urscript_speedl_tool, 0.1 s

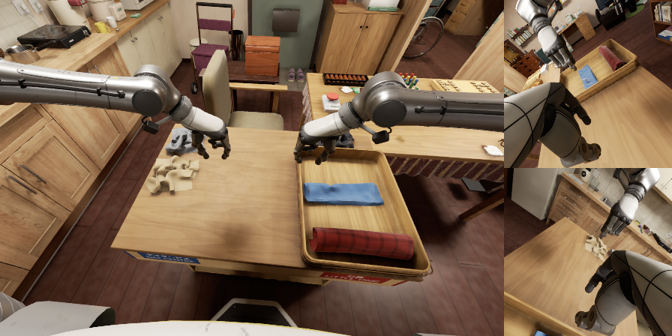R 163 436 383, 0 100 -1, -99 0 15, 21, tips 14 25 134, 16 77 135, 7 47 80, -11 43 71. L -107 435 402, 0 100 0, -100 0 -2, 21, tips 14 -25 134, 17 -77 135, 7 -47 80, -11 -43 71. Base. Camera 638, 0 78 63, 100 0 0

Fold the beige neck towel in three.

speedl(in_tool([0.000, 0.004, -0.001, 0.00, 0.00, 0.00]), a=5) # right
rq_move(204) # right
set_thumb([0.000, 0.000, 0.000]) # right
set_index([0.000, 0.000, 0.000]) # right
set_middle([0.000, 0.000, 0.000]) # right
set_ring([0.000, 0.000, 0.000]) # right
speedl(in_tool([-0.001, 0.004, 0.001, 0.00, 0.00, 0.00]), a=5) # left
rq_move(204) # left
set_thumb([0.000, 0.000, 0.000]) # left
set_index([0.000, 0.000, 0.000]) # left
set_middle([0.000, 0.000, 0.000]) # left
set_ring([0.000, 0.000, 0.000]) # left
set_base([0.000, 0.302, -0.01])
